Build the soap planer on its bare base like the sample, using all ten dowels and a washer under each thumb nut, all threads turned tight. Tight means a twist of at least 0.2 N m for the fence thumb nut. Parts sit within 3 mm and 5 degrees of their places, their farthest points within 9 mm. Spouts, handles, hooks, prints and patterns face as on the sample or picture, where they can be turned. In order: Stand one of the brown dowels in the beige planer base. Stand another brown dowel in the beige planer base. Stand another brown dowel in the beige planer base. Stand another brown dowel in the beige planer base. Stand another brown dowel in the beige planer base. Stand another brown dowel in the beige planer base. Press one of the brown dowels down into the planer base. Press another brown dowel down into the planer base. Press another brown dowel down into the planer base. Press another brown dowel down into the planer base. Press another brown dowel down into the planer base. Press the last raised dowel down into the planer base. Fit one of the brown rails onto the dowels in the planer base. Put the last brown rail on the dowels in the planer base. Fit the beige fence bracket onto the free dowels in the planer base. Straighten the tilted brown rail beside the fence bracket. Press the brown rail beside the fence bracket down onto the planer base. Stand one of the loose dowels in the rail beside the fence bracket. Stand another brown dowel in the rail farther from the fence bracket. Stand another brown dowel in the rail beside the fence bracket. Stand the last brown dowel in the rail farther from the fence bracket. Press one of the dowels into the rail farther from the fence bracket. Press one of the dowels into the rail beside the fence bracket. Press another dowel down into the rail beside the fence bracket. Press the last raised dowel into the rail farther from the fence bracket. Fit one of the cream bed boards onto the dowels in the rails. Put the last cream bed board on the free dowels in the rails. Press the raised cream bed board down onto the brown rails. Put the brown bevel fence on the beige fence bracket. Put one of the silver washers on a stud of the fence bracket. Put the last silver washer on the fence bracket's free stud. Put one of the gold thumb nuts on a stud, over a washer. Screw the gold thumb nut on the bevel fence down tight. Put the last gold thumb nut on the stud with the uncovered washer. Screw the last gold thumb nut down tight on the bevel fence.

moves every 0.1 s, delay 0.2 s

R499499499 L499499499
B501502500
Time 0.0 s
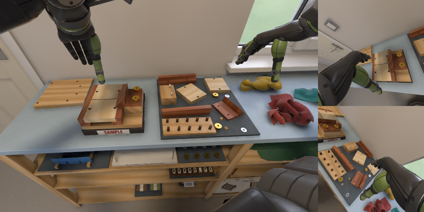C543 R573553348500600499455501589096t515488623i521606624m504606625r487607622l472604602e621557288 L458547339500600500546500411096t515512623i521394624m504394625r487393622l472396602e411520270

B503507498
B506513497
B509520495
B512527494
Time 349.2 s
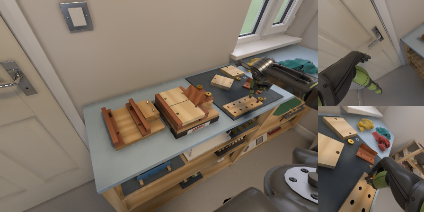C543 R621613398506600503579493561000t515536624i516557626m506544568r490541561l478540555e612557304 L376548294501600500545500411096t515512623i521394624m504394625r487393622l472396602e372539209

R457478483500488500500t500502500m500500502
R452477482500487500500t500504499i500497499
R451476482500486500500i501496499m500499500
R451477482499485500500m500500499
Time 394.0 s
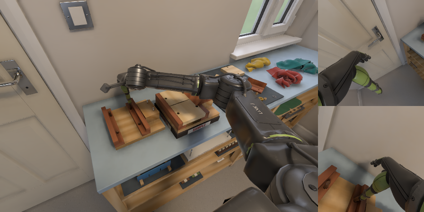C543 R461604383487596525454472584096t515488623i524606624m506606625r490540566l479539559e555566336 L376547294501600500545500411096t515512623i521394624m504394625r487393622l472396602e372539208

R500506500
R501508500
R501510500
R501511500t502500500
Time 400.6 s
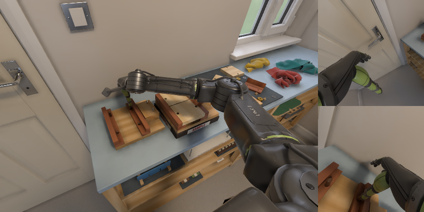C543 R460608384487596524453473584096t514488623i524606624m506606625r490540566l479539559e554569337 L376548294501600501545500411096t515512623i521394624m504394625r487393622l472396602e372539209

R501521497t512496498
R501522498t511497498
R501523498t508499499
R501517501t500503501
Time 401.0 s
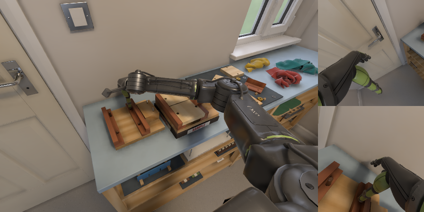C543 R460611383488597522453474585096t524481620i524606624m506606625r490540566l479539559e554570337 L376548294501600501545500411096t515512623i521394624m504394625r487393622l472396602e372539209

R502510500t497505502
Rt496507503
Rt495507503
Rt494507503
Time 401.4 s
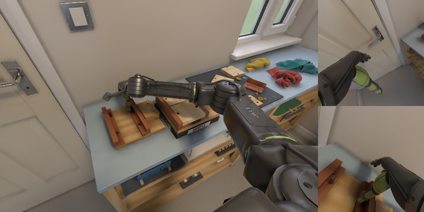C543 R460613383487596523454473585096t524479618i524606624m506606625r490540566l479539559e554571336 L376548294501600501545500411096t515512623i521394624m504394625r487393622l472396602e372539209

R503508501t494508503
R503503501t494508503
R504498501t497508503
R504493502t494508504
R503489502t497507503e503493501
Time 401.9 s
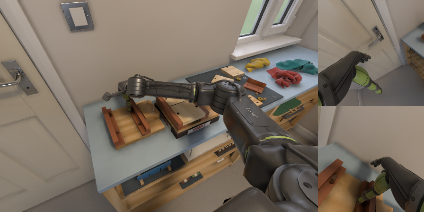C543 R460613382487596523454474585096t522481618i524606624m506606625r490540566l479539559e554571336 L376548294501600501545500411096t515512623i521394624m504394625r487393622l472396602e372539209

R501486501t495505502
R501484499t499503501
R502482499t497502500
R501485499t499500501
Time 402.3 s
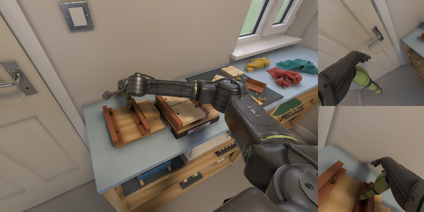C543 R461609383487596525454472584096t518488622i524606624m506606625r490540566l479539559e555569336 L376548294501600500545500411096t515512623i521394624m504394625r487393622l472396602e372539208

R501492500t498499501
Rt498499501
Rt501499500
R501499499t499500500
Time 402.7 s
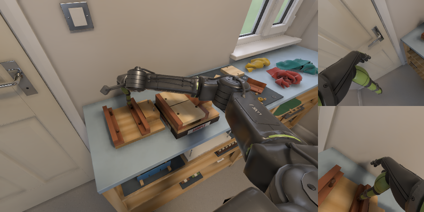C543 R461604383487596525454471584096t516488623i524606624m506606625r490540566l479539559e555567336 L376548294501600500545500411096t515512623i521394624m504394625r487393622l472396602e372539208

R502500500
R502502501t499500500
R503504502
R503505502
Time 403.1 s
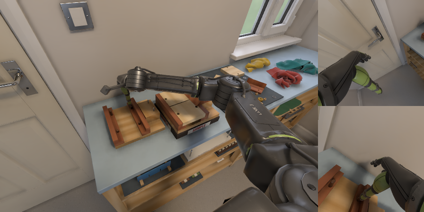C543 R461605383487596525454471584096t515488623i524606624m506606625r490540566l479539559e555567336 L376548294501600500545500411096t515512623i521394624m504394625r487393622l472396602e372539208

R504505502
R504505502
R502505502
R500506501
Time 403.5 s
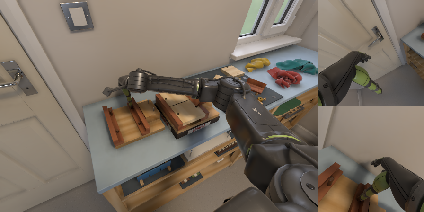C543 R462607384487596525454471584096t515488623i524606624m506606625r490540566l479539559e556569336 L376548294501600500545500411096t515512623i521394624m504394625r487393622l472396602e372539208

R499506500
R500507500
R501508500
R501510500t502502501
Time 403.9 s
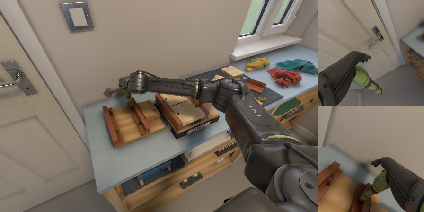C543 R461609385487596525454471584096t514487622i524606624m506606625r490540566l479539559e555569336 L376548294501600501546500411096t515512623i521394624m504394625r487393622l472396602e372539209

R501512500
R502514500
R502514500t504503501
hold
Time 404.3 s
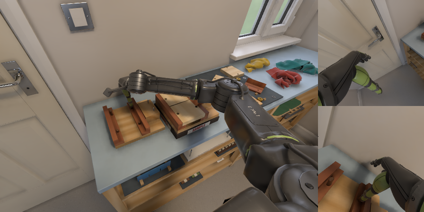C543 R461609385487596524454472584096t513486622i524606624m506606625r490540566l479539559e555569337 L376548294501600501546500411096t515512623i521394624m504394625r487393622l472396602e372539209

R502514501t505503501
hold
Rt505504502
R502514500t505504502
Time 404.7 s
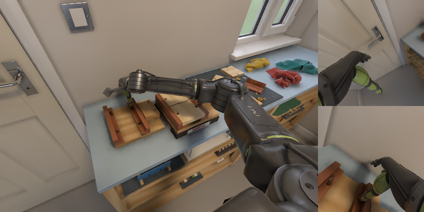C543 R461609385487596524454473585096t513486622i524606624m506606625r490540566l479539559e554569337 L376548294501600501545500411096t515512623i521394624m504394625r487393622l472396602e372539209

R502516500t506505502
R502518500
R502519500
R502521500
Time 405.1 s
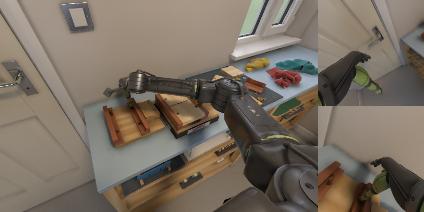C543 R461610385487596524454473584096t514487623i524606624m506606625r490540566l479539559e554570337 L376548294501600501545500411096t515512623i521394624m504394625r487393622l472396602e372539209

R501522501t506504501
R501522501
Rt507503501
R502522501
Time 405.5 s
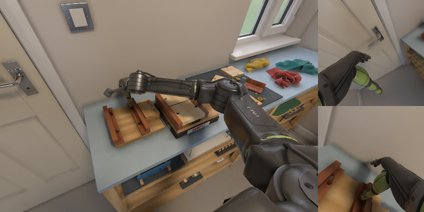C543 R461610386487596523453474584096t513488623i524606624m506606625r490540566l479539559e554570337 L376548294501600501546500411096t515512623i521394624m504394625r487393622l472396602e372539210

R502522501
R502520501t508503501
R502515501
R502511501
R501506501t508502501e504502499
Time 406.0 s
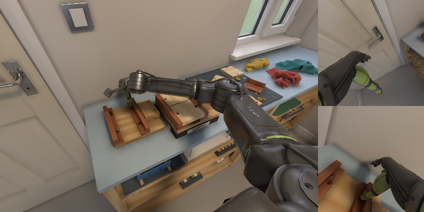C543 R461610385488597522453475585096t514489623i524606624m506606625r490540566l479539559e554570337 L376548294501600501545500411096t515512623i521394624m504394625r487393622l472396602e372539209

R501502500
R501498499t505503500
R500493499
R500486499t504503500
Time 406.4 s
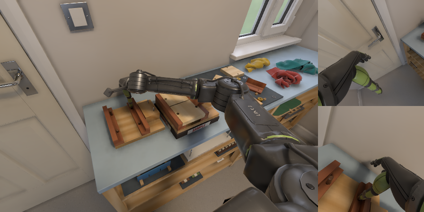C543 R462610385488596524453473584096t518488623i524606624m506606625r490540566l479539559e555569336 L376548294501600500545500411096t515512623i521394624m504394625r487393622l472396602e372539208

R501484499t500500501
R502490499t497497500
Rt496497500
Rt495499500
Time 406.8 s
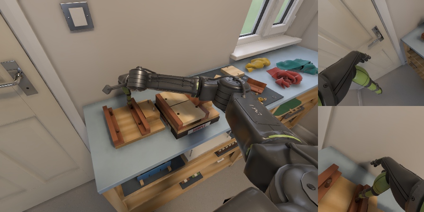C543 R462605385487596525454472584096t520489623i524606624m506606625r490540566l479539559e556567336 L376548294501600500545500411096t515512623i521394624m504394625r487393622l472396602e372539208

hold
Rt498500500
R501498499
R498492498
R495486496
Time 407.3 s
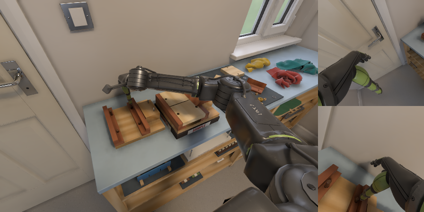C543 R462605385487596525454471584096t515488623i524606624m506606625r490540566l479539559e556567336 L376548294501600500545500411096t515512623i521394624m504394625r487393622l472396602e372539208

R484485491
R473489485500501500500
R466492481500502500500e466495501
R465494480
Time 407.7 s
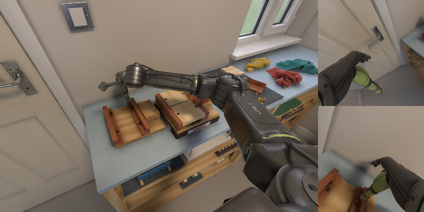C543 R456600382487596525454471584096t515488623i524606624m506606625r490540566l479539559e549566337 L376548294501600500545500411096t515512623i521394624m504394625r487393622l472396602e372539208

R472500484500501500500
R481506489
R492509495
R499507498
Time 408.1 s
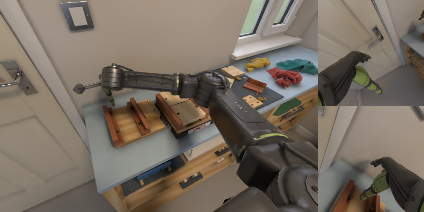C543 R442600374487596525456472585096t515488623i524606624m506606625r490540566l479539559e537565336 L376548294501600501546500411096t515512623i521394624m504394625r487393622l472396602e373539208

hold
R501501499
hold
hold
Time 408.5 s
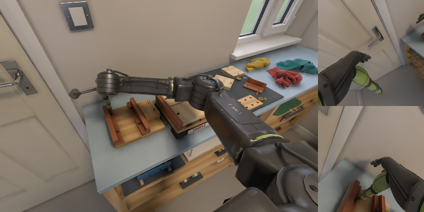C543 R441602374487596526456472585096t515488623i524606624m506606625r490540566l479539559e536566336 L376548294501600500545500411096t515512623i521394624m504394625r487393622l472396602e372539208

hold
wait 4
R501501500
R501504500
R501505500
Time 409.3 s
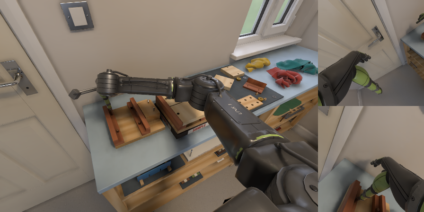C543 R441603374487596526456471585096t515488623i524606624m506606625r490540566l479539559e536567336 L376548294501600500545500411096t515512623i521394624m504394625r487393622l472396602e372539208

R501505500
R501505499
R501506499
R501507500
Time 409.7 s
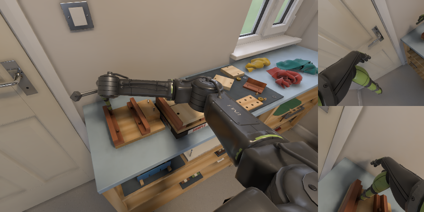C543 R441605374487596526456471585096t515488623i524606624m506606625r490540566l479539559e536568335 L376548294501600500545500411096t515512623i521394624m504394625r487393622l472396602e372539208

R501509501
R501510501
R502511500t502500500
R502513500t503501501
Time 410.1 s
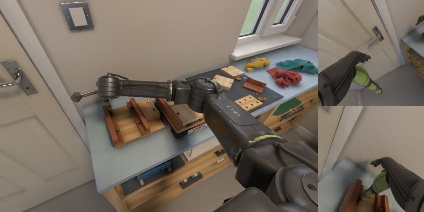C543 R441606375487596525456472585096t513487623i524606624m506606625r490540566l479539559e535569336 L376548294501600501546500411096t515512623i521394624m504394625r487393622l472396602e372539209

R502514500t504501501
R502516500t505501501
R503517500502501500500
R503518500t506501501
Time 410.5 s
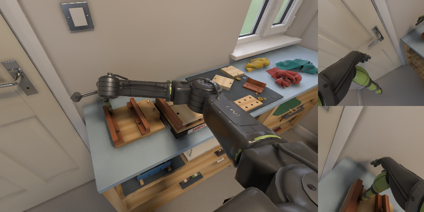C543 R440607375487596524456473586096t512487623i524606624m506606625r490540566l479539559e535569336 L376548294501600501546500411096t515512623i521394624m504394625r487393622l472396602e372539209

R502520500t507501501e501506499
Re501506499
Rt508501501
hold
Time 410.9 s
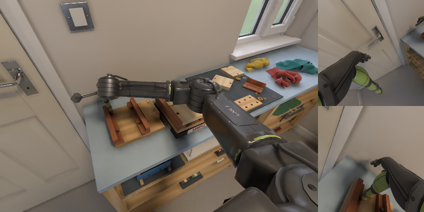C543 R440608375488596524456473586096t512488623i524606624m506606625r490540566l479539559e534568336 L376548294501600501545500411096t515512623i521394624m504394625r487393622l472396602e372539209

Rt508501501
Rt508501501
R502517500
R502518500t508501501
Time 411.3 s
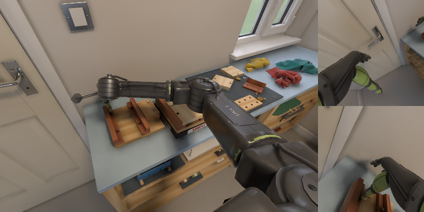C543 R441608375488596524456474586096t514488623i524606624m506606625r490540566l479539559e534568336 L376548294501600501545500411096t515512623i521394624m504394625r487393622l472396602e372539209

R502519500
R502520500t509501501
hold
hold
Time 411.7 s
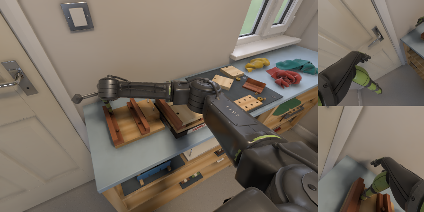C543 R440609375488596524456474586096t514488623i524606624m506606625r490540566l479539559e534569336 L376548294501600501545500411096t515512623i521394624m504394625r487393622l472396602e372539209

hold
R502518500
R502520500
R502522500
R502522500t508500500
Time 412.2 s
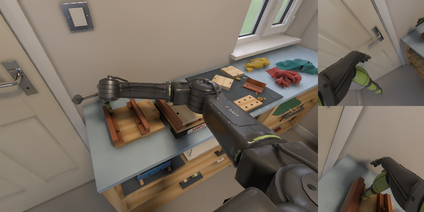C543 R440610375488596524456474586096t515488623i524606624m506606625r490540566l479539559e534569336 L376548294501600501545500411096t515512623i521394624m504394625r487393622l472396602e372539209

hold
hold
hold
hold
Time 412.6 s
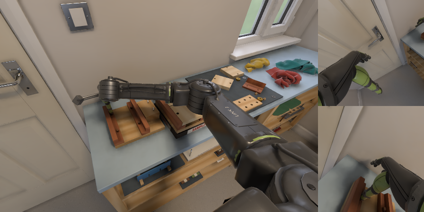C543 R440610375488597523456474586096t515488623i524606624m506606625r490540566l479539559e534570336 L376548294501600501545500411096t515512623i521394624m504394625r487393622l472396602e372539210

R502515500t509500500
R502508500
R502502501
R501495500t509499500
R501488499
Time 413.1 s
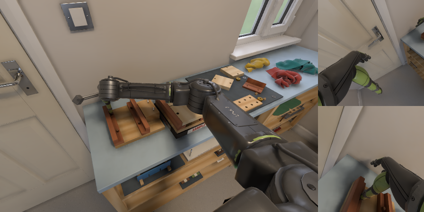C543 R441610375489597523456474586096t517488623i524606624m506606625r490540566l479539559e535569335 L376548294501600501546500411096t515512623i521394624m504394625r487393622l472396602e372539209

R501483499t504500500
R501487498t500501500
R502495499t494500500
R502499500500500500500t492500500
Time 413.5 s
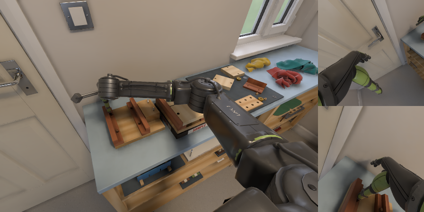C543 R441605374488596526456472585096t524487623i524606624m506606625r490540566l479539559e536568335 L376548294501600500545500411096t515512623i521394624m504394625r487393622l472396602e372539208

Rt494500500
R501499500
R501497500
R501491499t499500500
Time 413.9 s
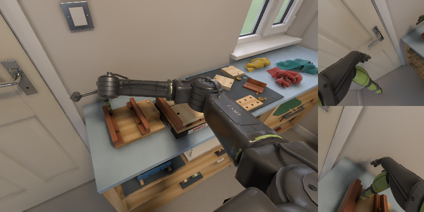C543 R441605374488596526456472585096t516488623i524606624m506606625r490540566l479539559e536568335 L376548294501600500545500411096t515512623i521394624m504394625r487393622l472396602e372539208

R501483499
R501474500e499485502
R502470500e499483502
R502476499e499488501
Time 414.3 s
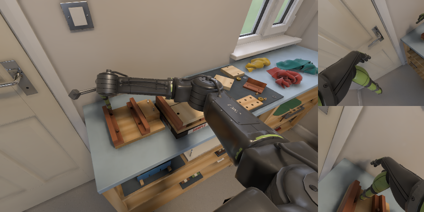C543 R441599374488596526456472585096t515488623i524606624m506606625r490540566l479539559e536564336 L376548294501600500545500411096t515512623i521394624m504394625r487393622l472396602e372539208

R501487499e498493501
R501497499
R501503499
hold
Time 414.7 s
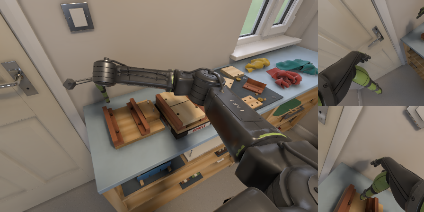C543 R441592374488596526456472585096t515488623i524606624m506606625r490540566l479539559e535560336 L376547294501600500546500411096t515512623i521394624m504394625r487393622l472396602e372538209

hold
hold
B500499501
B499494504
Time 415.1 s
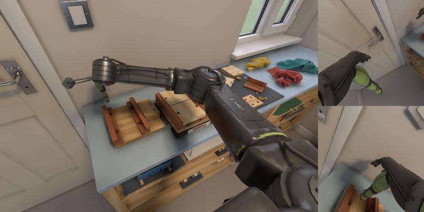C543 R441592374488596526456472585096t515488623i524606624m506606625r490540566l479539559e535560336 L376547294501600501545500411096t515512623i521394624m504394625r487393622l472396602e373538209

B497484510
R504499500 B495473517
B494462524
B493452530
